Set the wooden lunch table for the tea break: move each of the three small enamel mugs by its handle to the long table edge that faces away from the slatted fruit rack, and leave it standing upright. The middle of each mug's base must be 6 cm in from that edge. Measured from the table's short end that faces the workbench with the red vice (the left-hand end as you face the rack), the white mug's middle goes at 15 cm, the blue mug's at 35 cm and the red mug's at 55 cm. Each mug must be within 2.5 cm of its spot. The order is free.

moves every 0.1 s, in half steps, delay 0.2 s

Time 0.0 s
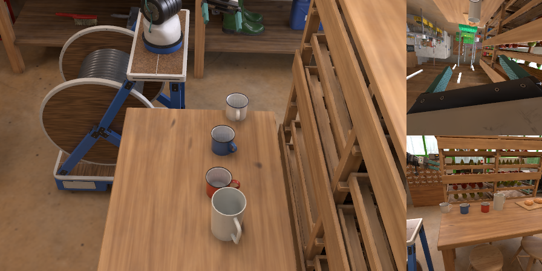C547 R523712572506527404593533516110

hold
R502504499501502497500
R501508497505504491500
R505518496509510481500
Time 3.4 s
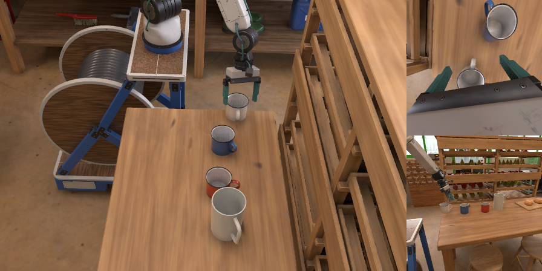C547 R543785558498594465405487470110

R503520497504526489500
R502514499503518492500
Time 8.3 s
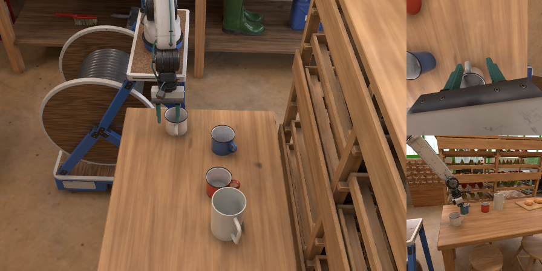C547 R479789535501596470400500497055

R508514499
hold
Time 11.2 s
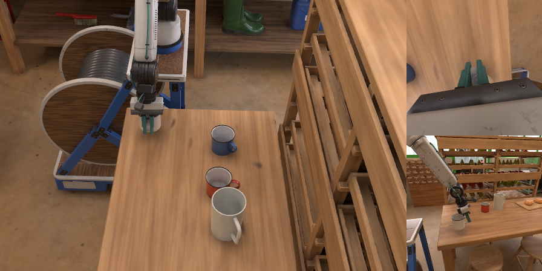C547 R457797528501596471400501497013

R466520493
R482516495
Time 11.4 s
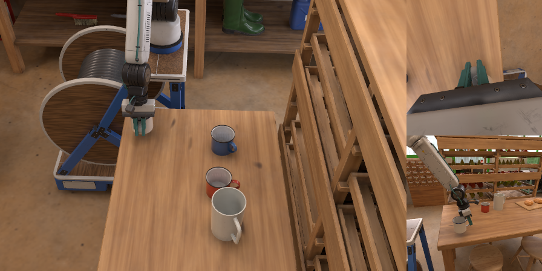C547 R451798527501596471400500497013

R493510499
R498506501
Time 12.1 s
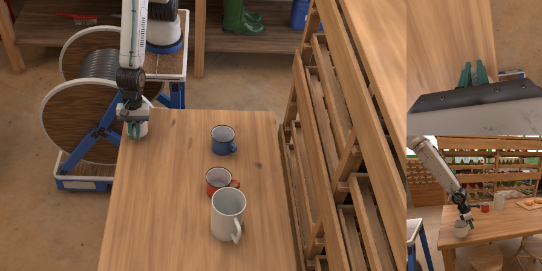C547 R447802526501596471400500497013

R498516501500500500522
R498510501
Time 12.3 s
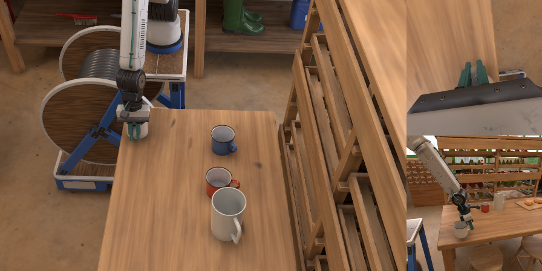C547 R447804526501596471400500497013

R500504500
R500502500
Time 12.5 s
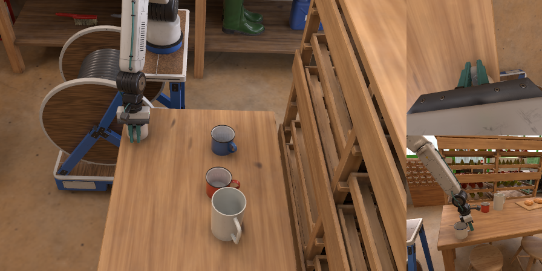C547 R447806526501596471400500497013

hold
hold
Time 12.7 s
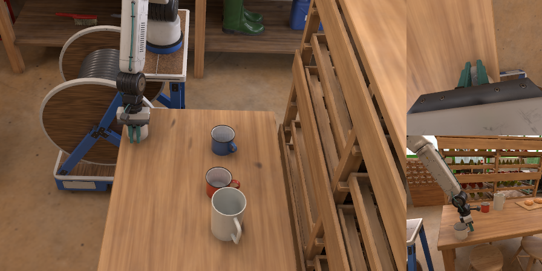C547 R447807526501596471400500497013

hold
hold
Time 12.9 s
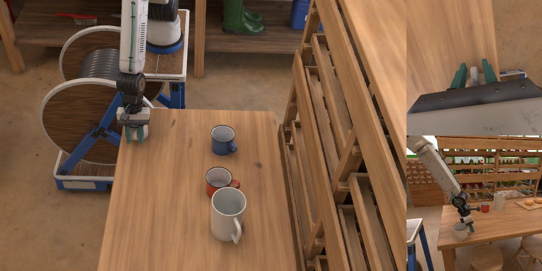C547 R447807526501596471400500497035

hold
R501488502500500500540
R501472502500500500540
R500450500500500500540
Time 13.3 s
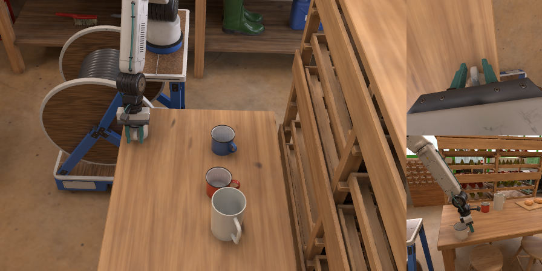C547 R447807526501596471400500497035

R505432498500498500540
R537428495500494500540
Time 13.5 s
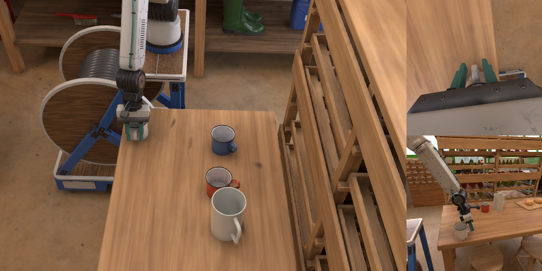C547 R447803526501596471400500497035

R571438493500490500536
R592458490500484500500
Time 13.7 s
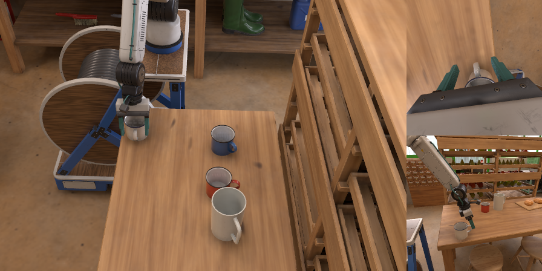C547 R449794526501596471400500496075

R602474488499480498500
R606486488497478499500
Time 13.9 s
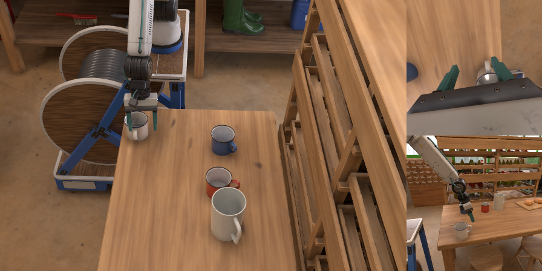C547 R458788525503596471400500492086

R606490488497476499500
R606494488499476498500
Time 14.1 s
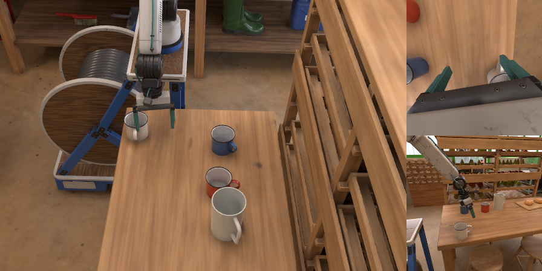C547 R469786524505596471401500483110

R606494488499476498500
R608494487497476499500
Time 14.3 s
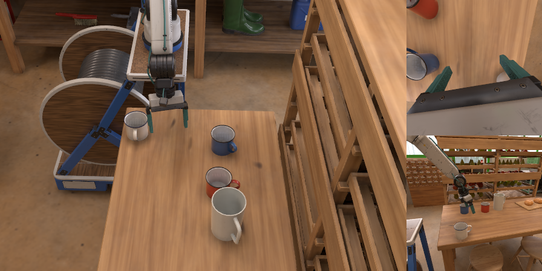C547 R481785522508595471403500474110

R609494489497476499500
R607494490497478499500
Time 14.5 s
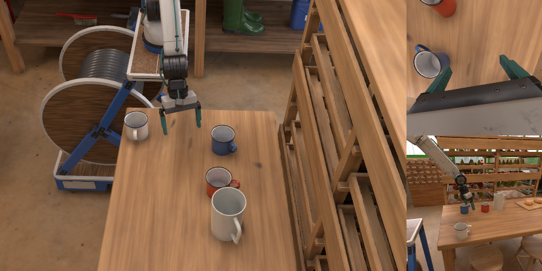C547 R493784521511595471406500466110

R606496488497478497500
R602502488498478496500
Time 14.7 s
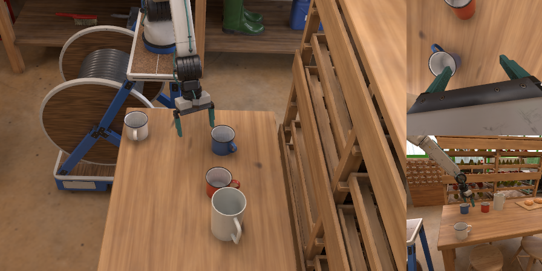C547 R505784520513595471410500457110

R595508489499478498500
R583516490499482498500
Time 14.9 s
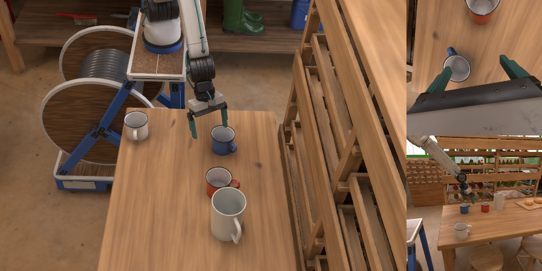C547 R517784518516594472414500450110

R568522490497484499500
R548524490497488499500
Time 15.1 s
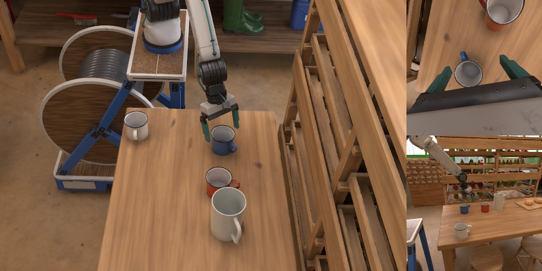C547 R528785517519594473418500443110

R533526494499490498500
R516522497
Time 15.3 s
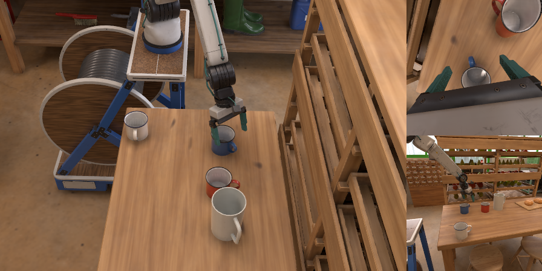C547 R534788516520594473421500438110

R505514498500496500500
R501508497
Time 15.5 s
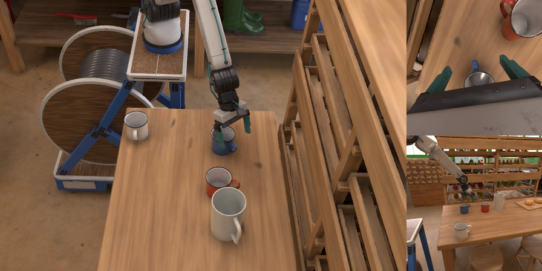C547 R537791515522594474423500436110

hold
R500498500
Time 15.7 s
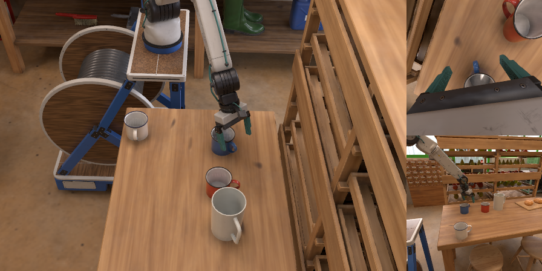C547 R538792515522594474424500435110

hold
hold
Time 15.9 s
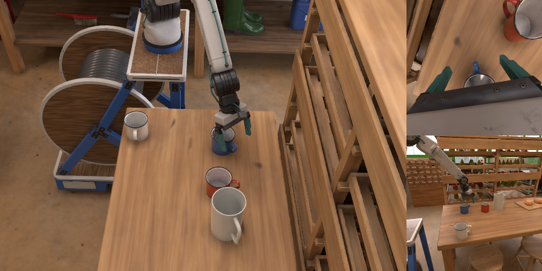C547 R538792515522594474424500435110

hold
R500510500
R500522500
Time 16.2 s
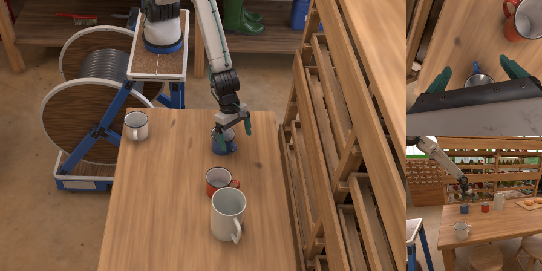C547 R538792515522594474424500435110

R501536497499502498500
R503546497499504498460
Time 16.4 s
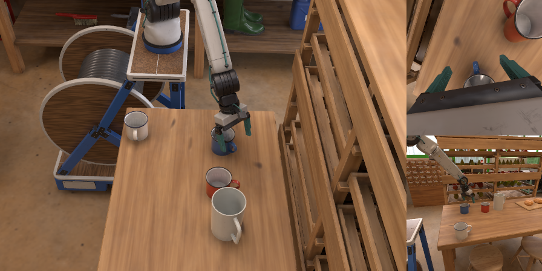C547 R538794515522594474424500435110

R502548495500502500460
R503538497498500501460
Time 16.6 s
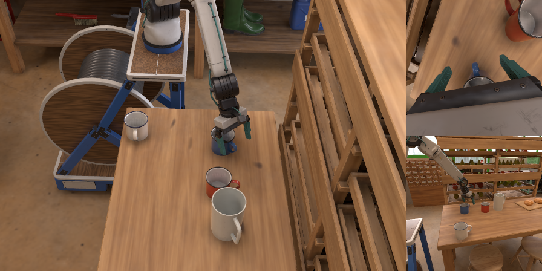C547 R538798515522594474423500436110

R501526497
R502516499500500500500
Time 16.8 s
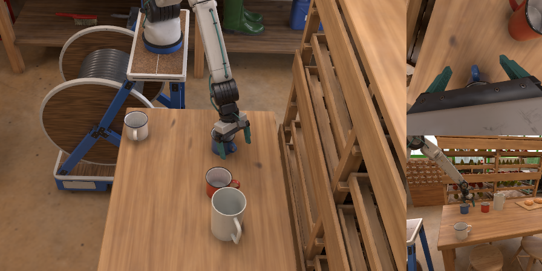C547 R538802514522594474423500436110

R500508500500500500460
R500502500500500500460
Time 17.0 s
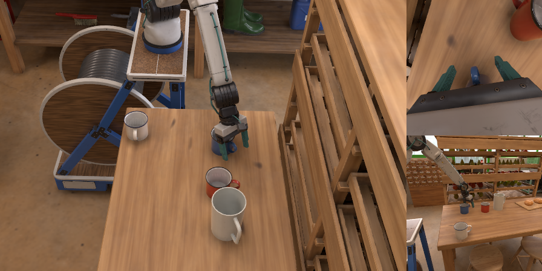C547 R539806514522594473423500436074

R500498500500500500460
R500498500500500500470
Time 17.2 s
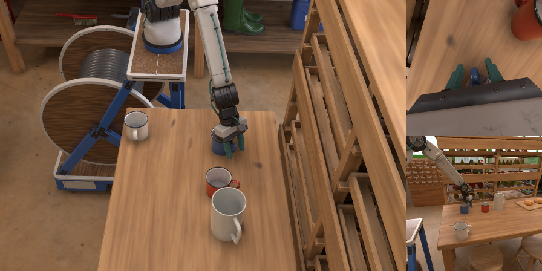C547 R539806514522594473423500436035

hold
hold
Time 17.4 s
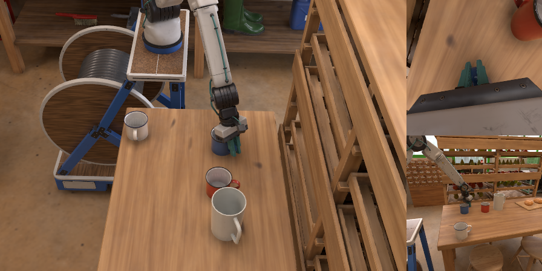C547 R539806514522594473423500436012

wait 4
R498486501
R496474500
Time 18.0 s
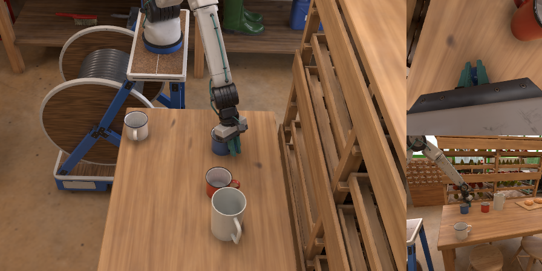C547 R539806514522594473423500436013

R479460492
R460454483500502500500
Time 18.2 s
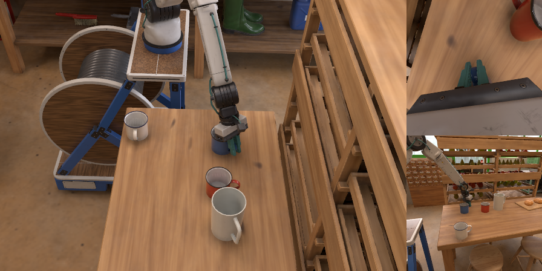C547 R538804514522594473423500436013

R433462471502508499500
R411482462503514501500
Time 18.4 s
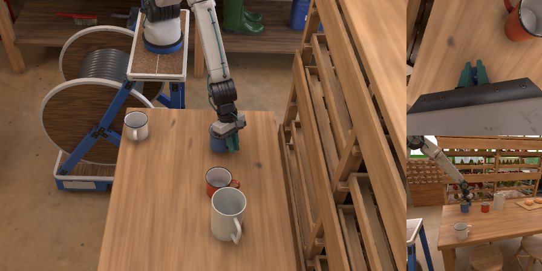C547 R535800512522594473423500436013

R404492459501518502500
R404498459498518501500
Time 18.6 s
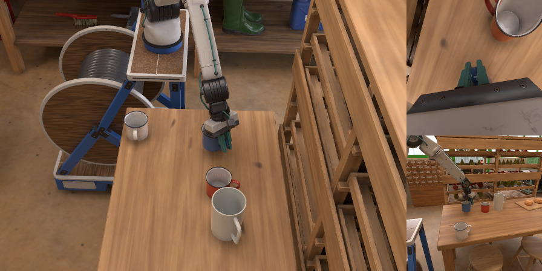C547 R527796509521594473420500440013

R404500459500520500500
R402500460501520502500
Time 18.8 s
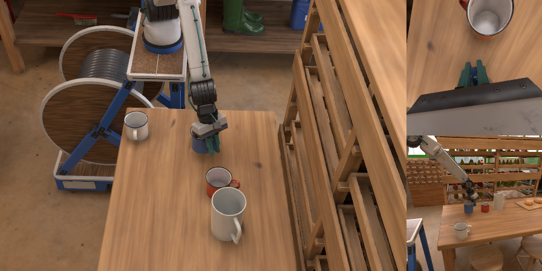C547 R516796504519594471416500445013

R402498460501520502500
R403500458500520500500
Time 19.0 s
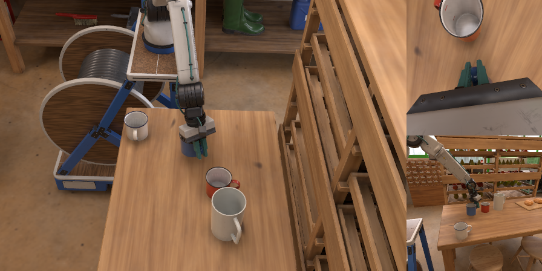C547 R505796500517594470412500452013

R403500458500520500500
R402498460500520500500
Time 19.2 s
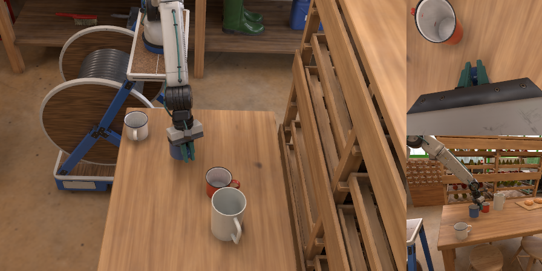C547 R494796495515594469409500459013

R402498460501520502500
R404500459501520502500
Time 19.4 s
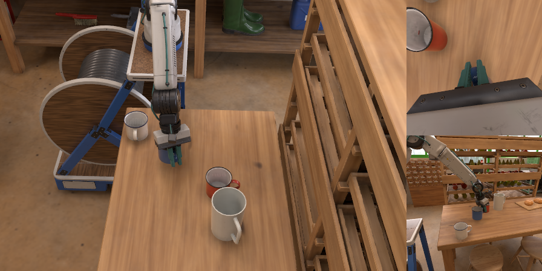C547 R483796490512594468406501466013

R409500461498520501500
R415502465500518500500
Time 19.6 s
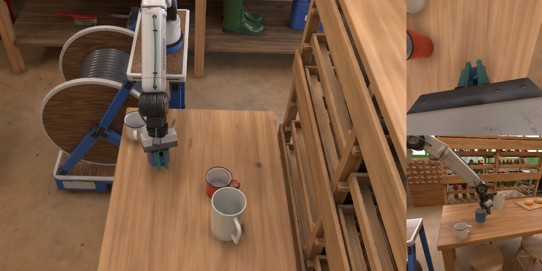C547 R472796486510594467404500473013

R425506469501516502500
R436510474501514502500
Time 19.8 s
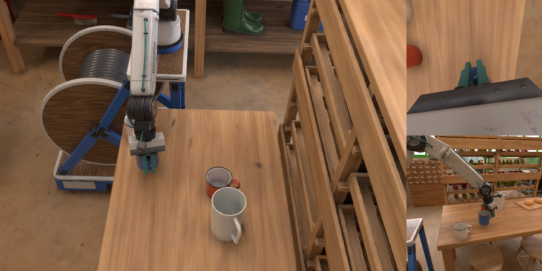C547 R462796482507594466402500480013

R452514480500510500500
R466518487500508500500
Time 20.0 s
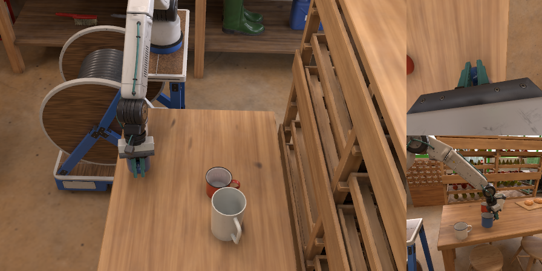C547 R455797478505594466401500486013

R482516493498506501500
R492514497500504500500
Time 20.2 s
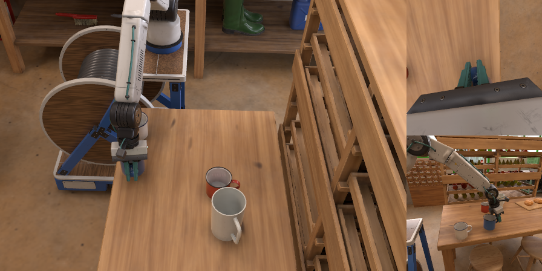C547 R450799476504594466401500489013

hold
hold
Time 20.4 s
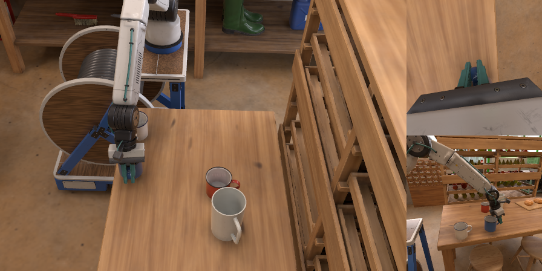C547 R448801476503594465400500492013

hold
hold
